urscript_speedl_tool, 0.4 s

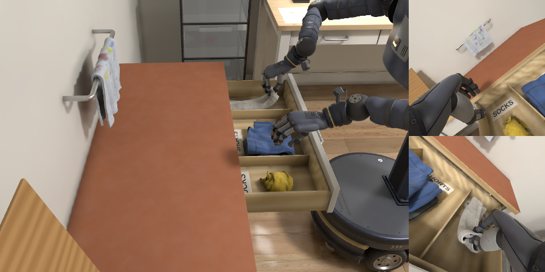R 271 856 1328, -5 100 0, -100 -5 -3, 0, tips 18 38 125, 22 54 127, 9 52 127, -12 47 122, -28 49 109. L 234 728 875, -42 91 2, 90 42 -5, 36, tips 15 -22 124, 21 -72 125, 4 -72 125, -12 -72 122, -28 -74 109. Base. Camera 1550, 0 63 77, 100 0 0

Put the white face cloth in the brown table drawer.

speedl(in_tool([-0.001, -0.031, 0.067, 0.30, 0.00, 0.00]), a=5) # right
rq_move(255) # right
set_thumb([0.000, 0.000, 0.000]) # right
set_index([0.000, 0.000, 0.000]) # right
set_middle([0.000, 0.000, 0.000]) # right
set_ring([0.000, 0.000, 0.000]) # right
set_little([0.000, 0.000, 0.000]) # right
speedl(in_tool([0.000, 0.000, 0.000, 0.00, 0.00, 0.00]), a=5) # left
rq_move(160) # left
set_thumb([0.000, 0.000, 0.000]) # left
set_index([0.000, 0.000, 0.000]) # left
set_middle([0.000, 0.000, 0.000]) # left
set_ring([0.000, 0.000, 0.000]) # left
set_little([0.000, 0.000, 0.000]) # left
set_base([0.000, 0.000, 0.000])
